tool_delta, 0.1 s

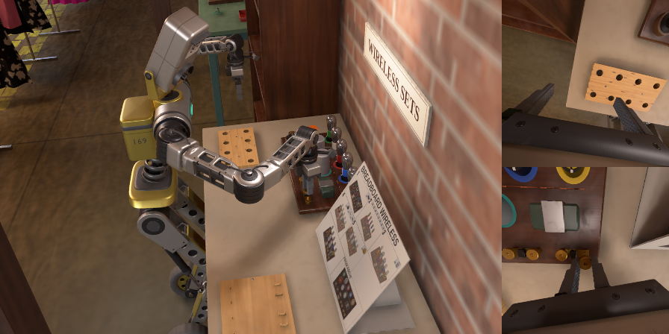R 111 1125 1441, 0 100 0, 34 -1 -94, 22. L -127 1025 2003, 0 100 0, 9 0 -100, 110. Base. Camera 1216, -4 58 82, 100 7 0

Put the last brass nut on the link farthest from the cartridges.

R500499510500501499490 L500500500500500500500 B500500500
